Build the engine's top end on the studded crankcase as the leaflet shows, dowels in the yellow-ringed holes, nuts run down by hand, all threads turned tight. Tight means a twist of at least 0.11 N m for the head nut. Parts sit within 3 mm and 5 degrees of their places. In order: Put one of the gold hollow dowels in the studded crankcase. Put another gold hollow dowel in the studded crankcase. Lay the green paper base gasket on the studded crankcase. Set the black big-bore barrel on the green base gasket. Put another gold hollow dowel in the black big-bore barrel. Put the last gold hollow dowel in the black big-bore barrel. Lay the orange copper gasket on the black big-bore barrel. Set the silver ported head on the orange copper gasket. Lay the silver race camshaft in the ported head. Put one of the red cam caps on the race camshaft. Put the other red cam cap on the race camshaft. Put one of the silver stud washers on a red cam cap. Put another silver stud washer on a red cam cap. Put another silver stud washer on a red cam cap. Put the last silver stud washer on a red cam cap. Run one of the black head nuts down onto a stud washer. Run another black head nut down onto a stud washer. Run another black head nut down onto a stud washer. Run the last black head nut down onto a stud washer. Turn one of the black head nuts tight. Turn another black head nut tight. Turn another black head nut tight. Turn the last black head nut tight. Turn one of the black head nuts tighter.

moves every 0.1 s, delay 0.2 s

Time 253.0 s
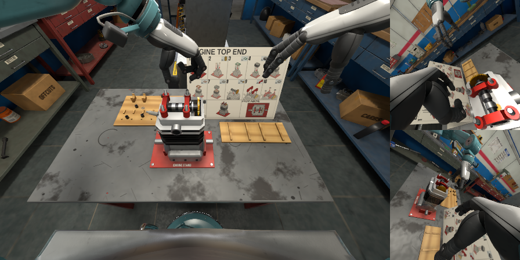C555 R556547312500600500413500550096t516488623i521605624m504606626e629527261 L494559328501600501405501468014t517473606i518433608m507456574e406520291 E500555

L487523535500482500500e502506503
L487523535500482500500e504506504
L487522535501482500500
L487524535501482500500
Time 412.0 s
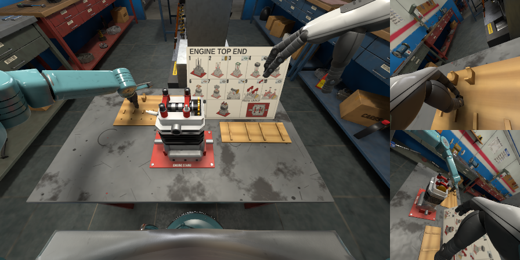C555 R556546312500600500413500550096t516488623i521605624m504606626e629527261 L426622371500600500564500423002t515466624i516441625m506456572e406545294 E500555

Lm500500497
Lm500500497
Lt501490497i501510497m500500497
L500497500
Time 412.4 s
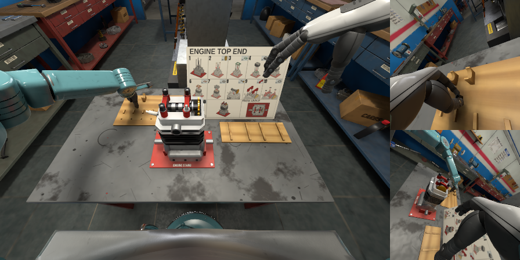C555 R556546312500600500413500550096t516488623i521605624m504606626e629527261 L426622371500600500564500423001t515465624i517441625m506456569e406545294 E500555

L500490500t501491497m500500497
L505482495500504500500
L513476488500509500500m500500497
L520472482500514500500
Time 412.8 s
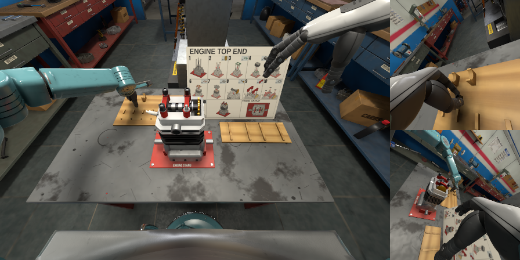C555 R556546312500600500413500550096t516488623i521605624m504606626e629527261 L426619370500600500564500423001t515465624i516441625m506456566e406544294 E500555

L524468478500517500500e485477489
L526466476500518500500m500499499
L527465475499518500500
L526466476499518500500
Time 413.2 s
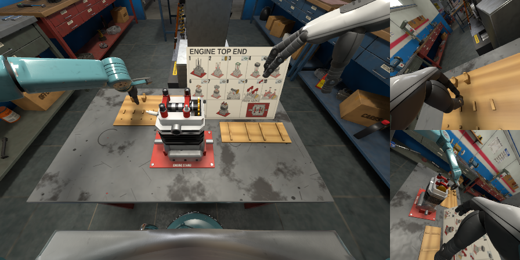C555 R556546312500600500413500550096t516488623i521605624m504606626e629527261 L437605361500600501542501409001t515465624i516441625m506456564e398534289 E500555

L526466476499519500500
L526466475499519500500
L526465476499518499500e495482491
L526466476499518499500e496480491
